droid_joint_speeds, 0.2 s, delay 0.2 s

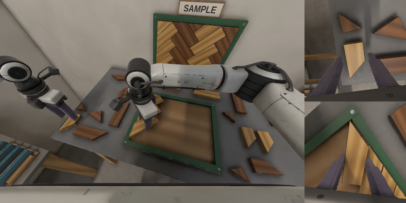R joints 80 8 -87 99 -99 94 -30, 374 34 67, 0 0 -100, 87 50 0, 48. L joints 110 73 -122 107 92 -75 19, 411 396 55, 0 0 -100, -22 -98 0, 60. Torso joints 387. Base. Head 0 52. Camera 145 0 499, 62 0 -78, 0 -100 0

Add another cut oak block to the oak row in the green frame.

[-0.07, 0.08, -0.09, 0.20, -0.25, -0.15, 0.13, 0.70, -0.13, -0.03, -0.03, -0.03, -0.06, 0.14, 0.02, 0.54, 0.000, 0.000, 0.000, 0.00, 0.00, 0.00]
